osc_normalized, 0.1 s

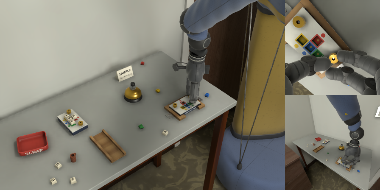R 253 -537 27, -1 0 -100, -98 21 1, 0, tips 0 -14 160, 15 16 162, -15 -1 155. Camera 1293 -825 919, -77 7 -64, 9 100 0

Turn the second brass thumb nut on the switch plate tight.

[0.007, -0.003, 0.001, -0.006, 0.003, -0.271, 1.00, 0.000, 0.000, 0.000, 0.000, 0.000, 0.000, 0.000, 0.000, 0.000]
